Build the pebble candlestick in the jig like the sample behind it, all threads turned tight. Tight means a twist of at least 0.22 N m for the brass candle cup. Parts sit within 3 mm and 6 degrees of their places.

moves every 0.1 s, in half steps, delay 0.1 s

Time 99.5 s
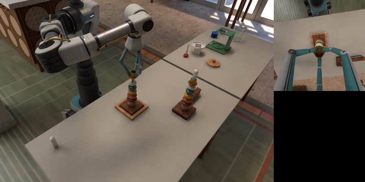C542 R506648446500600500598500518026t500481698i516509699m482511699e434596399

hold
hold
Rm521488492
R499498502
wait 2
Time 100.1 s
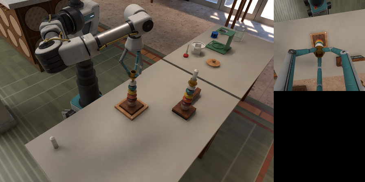C542 R506648446500600500598500518026t500481698i516509699m482511699e434596399

R500504504
R500508504
R500512504
R500514504
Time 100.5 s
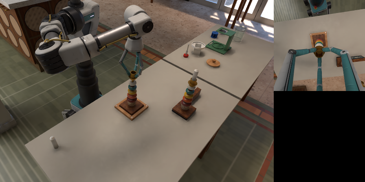C542 R506649446500600500598500518026t500481698i516509699m482511699e434596399

R498514503
R498514503
R499510502
R501506503500506500500
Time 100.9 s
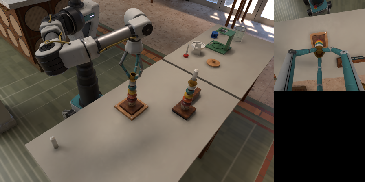C542 R505652447500600500598500518026t500481698i516509699m483511699e434598399

R501500503500544500500t501514496i479491492m520487492
R501500503500588500500
R501500503500620500500e496494500
R501500503500634500500
